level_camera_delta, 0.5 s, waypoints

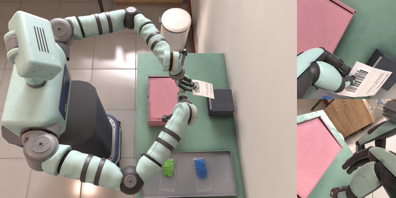R 154 964 367, 17 98 3, 1 -3 100, 40, tips 13 13 104, 18 65 105, 4 66 105. L 207 944 444, 88 41 -24, 42 -91 -2, 0, tips 13 -36 104, 18 -43 105, 2 -43 105. Camera 1152, 1 93 38, 100 -1 0

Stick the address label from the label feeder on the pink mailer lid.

R501501500500500500500t500500500 L389512499504500501500t502471485i498519489m502509495
